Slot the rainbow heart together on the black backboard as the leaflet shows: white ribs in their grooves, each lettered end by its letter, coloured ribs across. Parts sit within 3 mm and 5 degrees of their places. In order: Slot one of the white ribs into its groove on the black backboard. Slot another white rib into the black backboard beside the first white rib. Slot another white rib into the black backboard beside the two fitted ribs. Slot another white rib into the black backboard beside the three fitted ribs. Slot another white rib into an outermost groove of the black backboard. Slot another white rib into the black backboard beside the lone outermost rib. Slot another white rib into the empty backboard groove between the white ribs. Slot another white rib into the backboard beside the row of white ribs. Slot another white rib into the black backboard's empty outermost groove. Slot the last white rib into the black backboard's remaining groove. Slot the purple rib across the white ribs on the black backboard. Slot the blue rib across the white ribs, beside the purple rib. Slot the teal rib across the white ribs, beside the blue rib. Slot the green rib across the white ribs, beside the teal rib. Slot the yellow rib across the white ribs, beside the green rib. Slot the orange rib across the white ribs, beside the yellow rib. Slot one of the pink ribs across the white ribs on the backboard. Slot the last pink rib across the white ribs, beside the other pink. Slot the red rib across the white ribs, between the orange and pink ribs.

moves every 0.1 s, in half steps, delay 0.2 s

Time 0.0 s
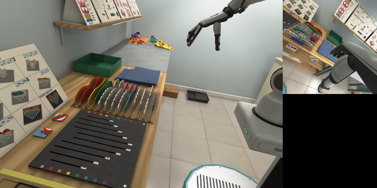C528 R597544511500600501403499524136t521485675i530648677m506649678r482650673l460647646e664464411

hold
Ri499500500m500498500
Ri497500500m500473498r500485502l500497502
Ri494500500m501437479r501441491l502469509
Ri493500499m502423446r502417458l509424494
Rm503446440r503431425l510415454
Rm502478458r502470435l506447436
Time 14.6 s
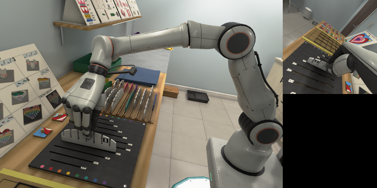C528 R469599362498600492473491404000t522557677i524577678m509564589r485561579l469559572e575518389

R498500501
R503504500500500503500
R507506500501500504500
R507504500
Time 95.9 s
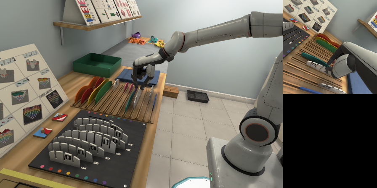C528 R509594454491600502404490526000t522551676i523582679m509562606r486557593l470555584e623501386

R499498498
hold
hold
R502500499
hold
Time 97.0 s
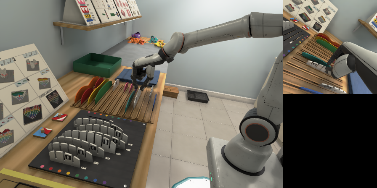C528 R509595454491600503404491526000t522551676i523582679m509562606r486557593l470555584e623501386

R502528499t500502501i500496500
R502518499t500504501i501494500
Rt500505500i501493500
Rt500506499i501495499
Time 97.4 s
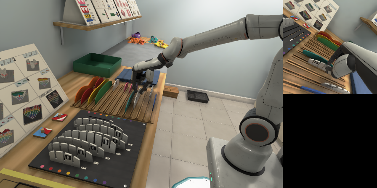C528 R509601454491600502404491526000t522551677i523581679m509562606r486557593l470555584e621502388

Ri500495498
Rt500510497i501491496m500500497r500500497l500501498
Rt501514495i502485495m500499495r500500496l501500496
Rt502515494i503484494r500500496l501501496
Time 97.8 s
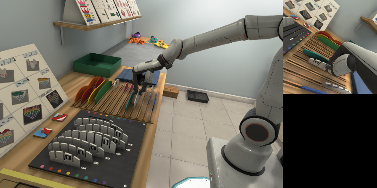C528 R509602454491600502404490526000t521555677i523576679m509562606r486557593l470555584e621502388

Rt502515495m500500495r500500496l501501496
R502500499m501500495r500500496l501501496
Rr500501496
Rm500500496r500501496l500501497
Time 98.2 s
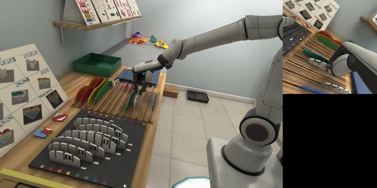C528 R509602454491600502404490526000t521556676i523575678m509561601r486557589l470556580e621502388

Rm500500496r500501496l500501497
R501484502
R501458502m500501496r500501497l500501497
R501432502
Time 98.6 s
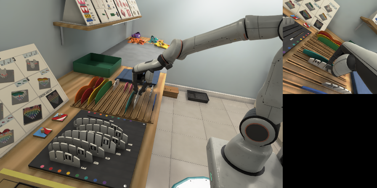C528 R509602454491600502404490526000t522556677i524575678m509562594r486558583l470558575e621502388

R502416499m500501497r499502498l500501498
R495418491500492500500m500502498l500501499
R486436478499476498500
R477460467500466497500r500502499
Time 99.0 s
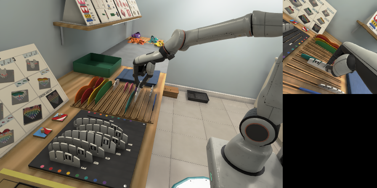C528 R509589454490599502404490526000t522556677i524575678m509563590r486559580l469559573e624501385

R469476456500464500500
R468486449498464501500
R467490447497462500500
R467494447497464500500
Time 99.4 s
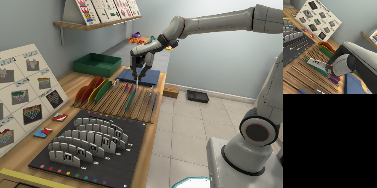C528 R504579447491600501401490505000t522556677i524575678m509564589r486561579l469560572e623501386

R464498447498464501500
R466498446498464501500
R466498446497464502500
R467500447497464502500
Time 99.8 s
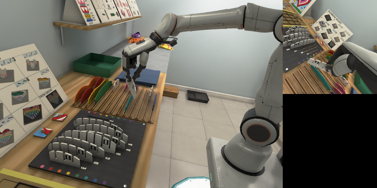C528 R497577435491600499403491477000t522556677i524575678m509564589r486561579l469560572e617502390

R464500447497464500500
R464500447497464500500
R467500447498464501500
R467500447498464501500
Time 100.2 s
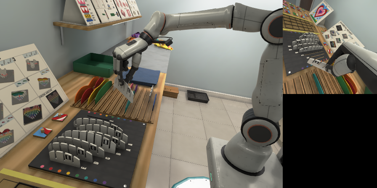C528 R489577424492600496413491452000t522556677i524575678m509564589r486561579l469560572e609504394

R467500447497464500500
R466502446497464500500
R467502447498464501500
R467502447497464502500
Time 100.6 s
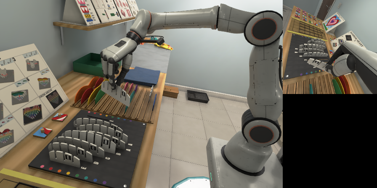C528 R482577412493600494430491430000t522556677i524575678m509564589r486561579l469560572e598507397

R465506448497464500500
R467510450497466500500
R469516450498466501500
R477530460498470501500
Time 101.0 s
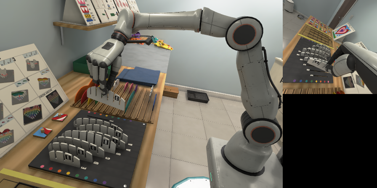C528 R474578400495600492452491413000t522556677i524575678m509564589r486561579l469560572e584513399

R486552475497478500500
R495560491497488500500
R500552497
R503532500
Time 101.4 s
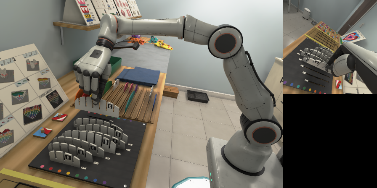C528 R468586391497600491473490404000t522556677i524575678m509564589r486561579l469560572e573521400

hold
R502500503
hold
hold
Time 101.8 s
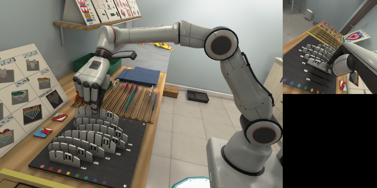C528 R468594391497599490474490404000t522556677i524575678m509564589r486561579l469560572e571522400

R502498499
R502500499
R502508499502500499500
R502516499502502499500
R502520499500502497500
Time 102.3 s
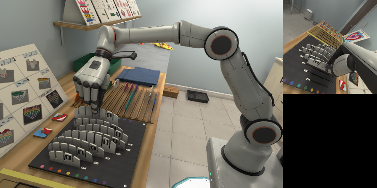C528 R468594391497599490474490404000t522556677i524575678m509564589r486561579l469560572e571522400

R502520499500502497500
R502518499502502499500
R503512500
R500506503
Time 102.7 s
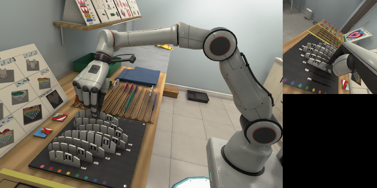C528 R468598391499600491473491404000t522556677i524575678m509564589r486561579l469560572e570523400

R497502502
R498502501501500502500
R503504500501500504500
R507504500
